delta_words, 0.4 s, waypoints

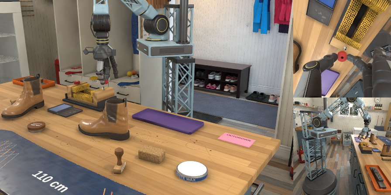R -217 375 1482, 0 100 0, 23 0 97, 25, tips 0 -25 175, 30 104 173, 0 23 178, -30 95 176. Base. Camera 530, 0 31 95, 100 1 0

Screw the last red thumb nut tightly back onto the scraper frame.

R right 1 up 7 away 13 ccw 10 close 15t500514495i500504497m500478492r500500500 B500500500
